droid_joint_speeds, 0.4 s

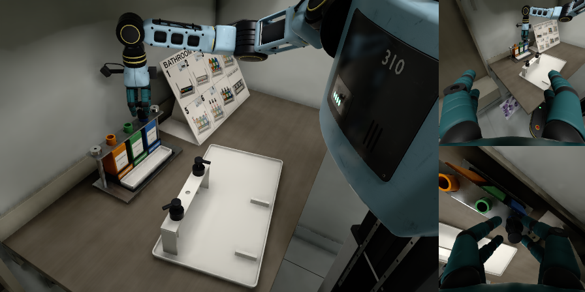R joints 31 53 -23 82 57 -98 94, 486 -436 1040, -1 0 -100, 5 -100 0, 30, tips 19 -23 131, 19 23 131, -19 23 131, -19 -23 131. L joints -28 33 51 130 -63 91 -150, 326 283 1238, 37 -85 -37, -93 -37 -8, 112, tips 19 66 131, 19 -66 131, -19 -66 131, -19 66 131. Torso joints 882. Base. Camera 337 321 1506, -9 -77 -63, -100 7 5

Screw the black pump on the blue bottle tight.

[0.11, 0.11, -0.10, 0.07, 0.13, -0.03, -1.08, 0.72, 0.000, 0.000, 0.000, 0.000, 0.000, 0.000, 0.000, 0.000, 0.000, 0.000, 0.000, 0.000, 0.00, 0.00, 0.00, 0.00, 0.00, 0.00, 0.00, 0.00, 0.000, 0.000, 0.000, 0.000, 0.000, 0.000, 0.000, 0.000, 0.000, 0.000, 0.000, 0.000, 0.000, 0.000, 0.000, 0.000]
